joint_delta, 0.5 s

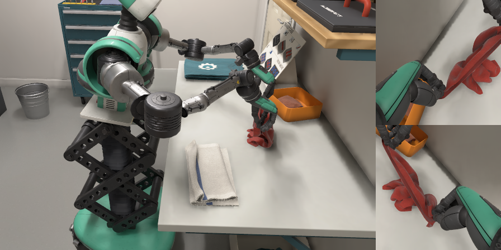R joints 91 57 -84 111 63 -62 41, 545 -149 925, -1 1 -100, 95 32 -1, 0, tips 13 42 123, 21 49 125, 2 47 124, -13 46 122, -28 49 109. L joints 69 34 -56 100 49 -77 29, 577 65 928, 0 0 -100, -91 41 0, 0, tips 13 -40 123, 22 -49 125, 5 -50 126, -13 -47 121, -28 -49 109. Torso joints 221. Base. Camera 340 -1173 1520, -5 86 -51, 100 7 2

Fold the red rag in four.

R585481538483622437411501t508538475i497476487m502492495l500500500 L557527558559578405495500t508461476i495525486m501513492r500500500l500500500 T498 B500500500
